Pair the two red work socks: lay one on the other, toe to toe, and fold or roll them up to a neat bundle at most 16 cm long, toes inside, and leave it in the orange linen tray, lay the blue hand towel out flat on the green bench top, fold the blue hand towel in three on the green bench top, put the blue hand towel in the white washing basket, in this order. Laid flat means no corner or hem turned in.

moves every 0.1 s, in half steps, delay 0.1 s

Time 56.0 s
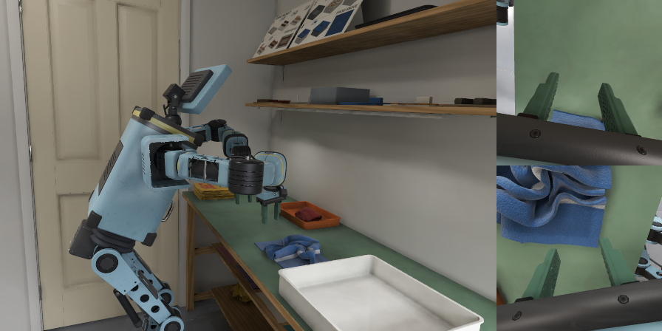C510 R525606556502599512416508446050e497548477 L501606608509599495591494541050e467531679

R473504447500528504500 L490510415498500498500
R484502464500520502500 L493506440
R492502483500510502500 L498502470498500498500
R497500494 L501500490
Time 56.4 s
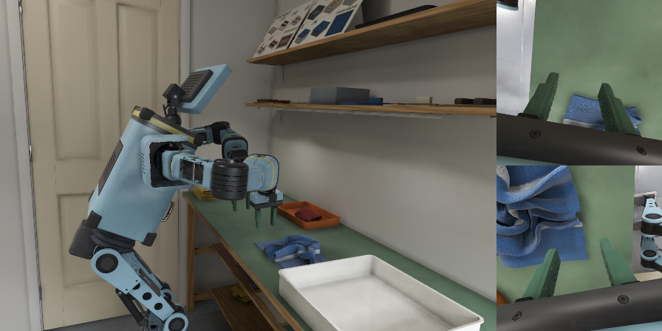C510 R521607548502599513409507460050e489548470 L500608594510599494591493541050e470533668

R500500500 L500500500
hold
hold
B501496500
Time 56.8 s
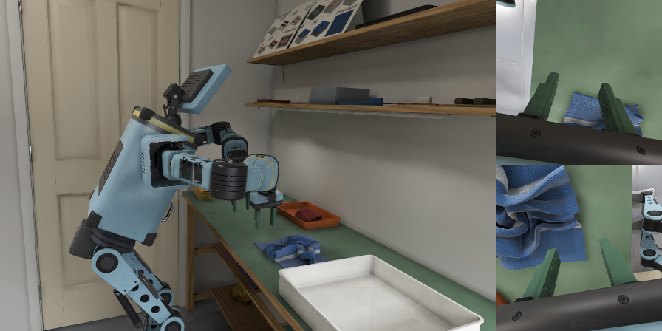C510 R521607548502599512409507460050e489548470 L500608593511599493591493541050e470533668

B502490501
B503483501
B503476501
B504471501
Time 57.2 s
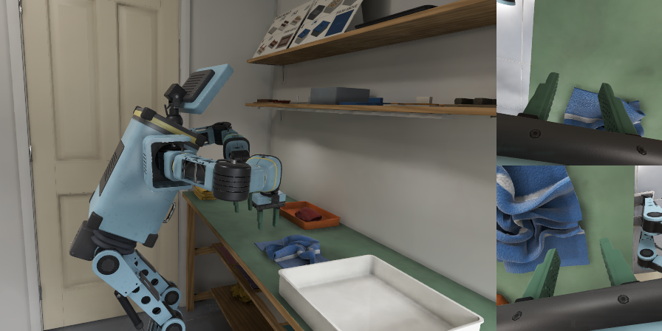C510 R524607542502599512409507460050e493548464 L504608588511599493591493542050e474533662

B505468502
B505467502
B505468502
B505471501
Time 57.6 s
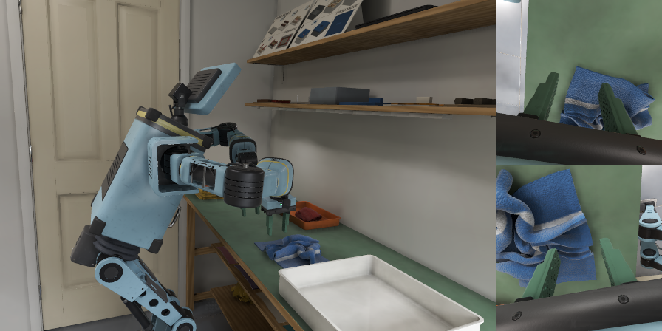C510 R532607530502599512409507459050e501548452 L511608576511599493590493542050e481533650

B504475501
L500500502 B503479501
B502485501
B502493501
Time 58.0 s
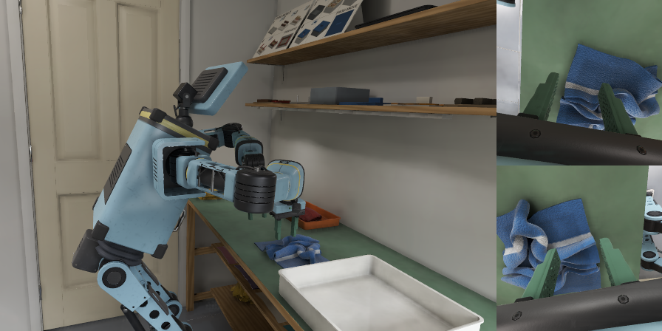C510 R537607522502599513409507459050e507548444 L517608568511599493590493543050e486533642

hold
hold
hold
hold
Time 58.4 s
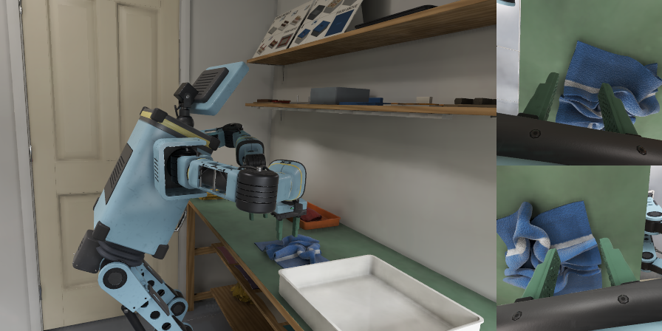C510 R538607523502599512409507459050e507548444 L517608569511599493590493543050e486533642

hold
hold
hold
R502526498 L502526500
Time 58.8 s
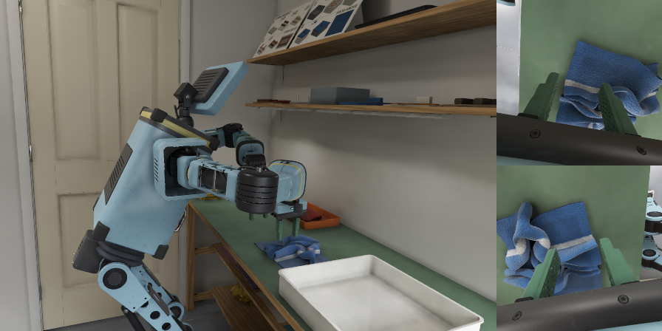C510 R538607523502599512409507459050e507548444 L517608568511599493590493543050e486533642

R501554494500502500500 L506554497500502500500
R503576492500504500500 L507576495500504500500
R503582492 L507582495
R501572494500502500500 L506572497500502500500
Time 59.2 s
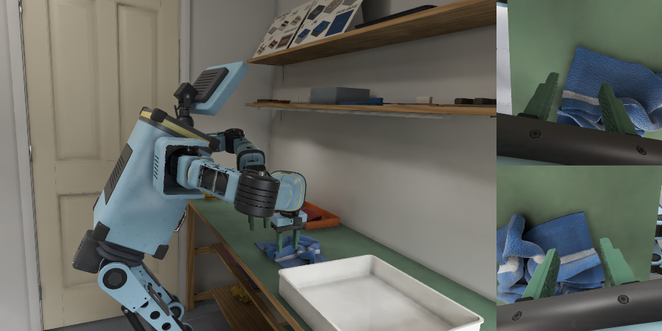C510 R538622521502599512408507460050e507552445 L518623568510599493591493541050e488542639

R502556498 L504558498
R500546500 L502546498
R500538500 L500536500
R500520498 L500520500
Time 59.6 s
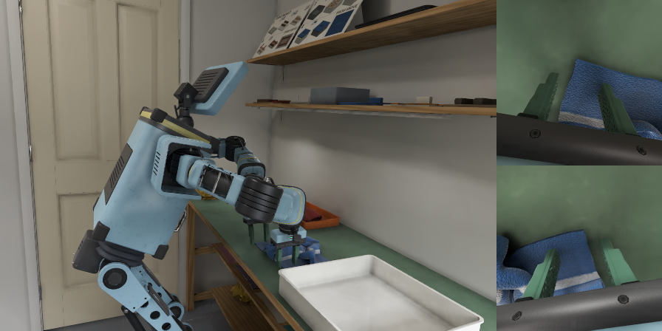C510 R539633521502599512408507461050e509555446 L519634567510599493591493540050e488549638

R500506500 L500506500
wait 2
L500502500
L500504500
hold
L500506500
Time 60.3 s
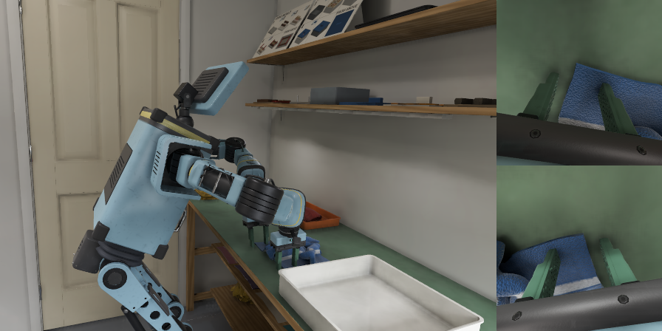C510 R539633521502599512408507461050e509555446 L518635567511599493591493540050e488550637

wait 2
R515504506500500500460 L517506506500500500460
R528504513500500500460 L529506511500500500460
R527504511500500500460 L532506512500500498460
R517504508 L521506508500500498490
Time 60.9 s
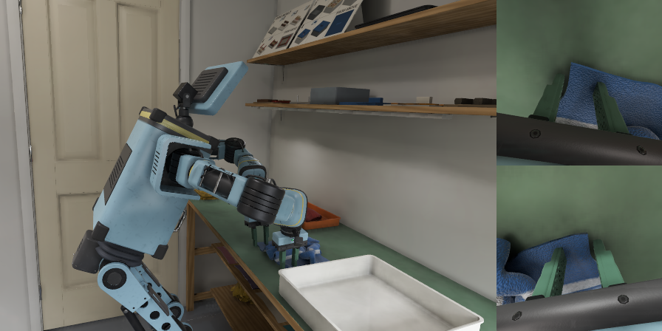C510 R542633522502599512408507461020e511555448 L522635569510599493591493540022e488550638

R506506503 L510506503500500500492
L504506502500500500495
L504506500500500500495
hold
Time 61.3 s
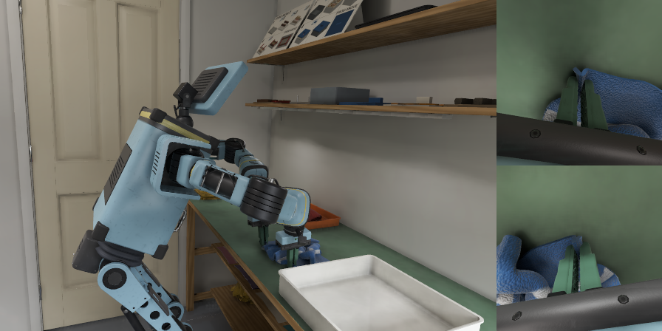C510 R544633523503599512408507461005e512555449 L523634570511599494591493540005e488550638

hold
hold
L502506500498500500490
hold
hold
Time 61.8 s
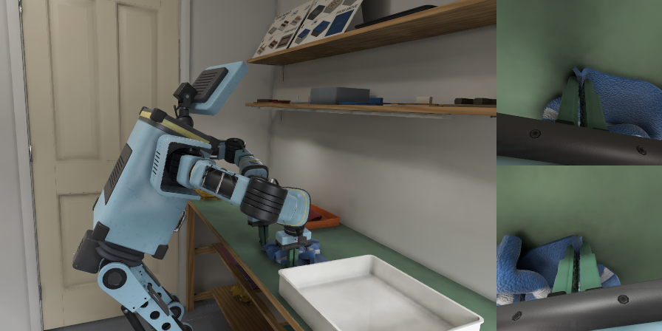C510 R544633523503599512408507461005e512555449 L523634570511599493591493540005e488550638

R496482498496500502500 L495484509503500506500
R492458499490502503500 L486458518505502511500
R488436497486502504500 L477436527508502513500
R483426496484500504500 L468424532508502513500
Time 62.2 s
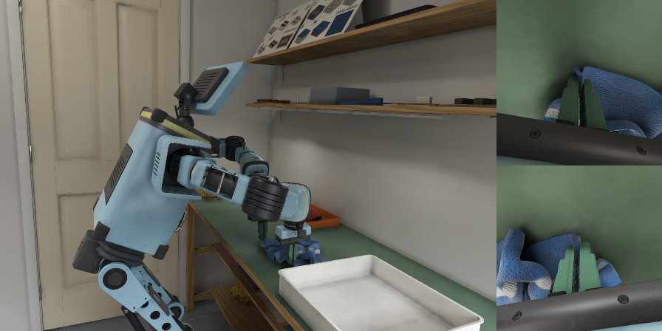C510 R542625522501600506408503461005e513554449 L521626573505600497592497540004e488545641

R477424495487500506500 L457424541505502511500
R473428493491500507500 L449428548501500512500
R469430492495500509500 L446430553499500510500e475452561
R467430492497500508500 L442432555499500508500e468452568
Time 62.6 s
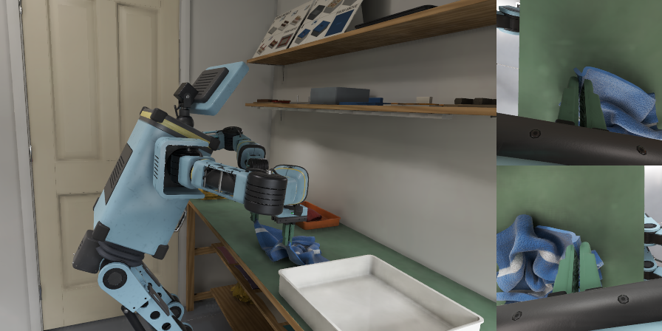C510 R536609521497600499408497461004e512550448 L510610583497600498592503539004e483534652

R467430490497500508500 L440432556499500508500e464456569
R467432492497500508500e496494497 L440432556497500508500e460462567
R467432492495500509500e498478496 L442430555497500508500
R469432492495500509500e500468500 L442430555497500510500
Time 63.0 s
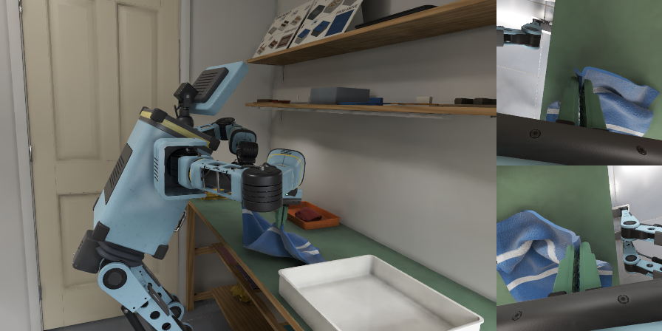C510 R529593519492600496408491461004e510546447 L497594595492600496592509539004e474525667

R471428493497500508500 L442430555497500510500
R471430493497500510500 L444432555497500510500
R471428493497500510500 L446428555499502508500
R471428493495500509500 L446428555499502508500
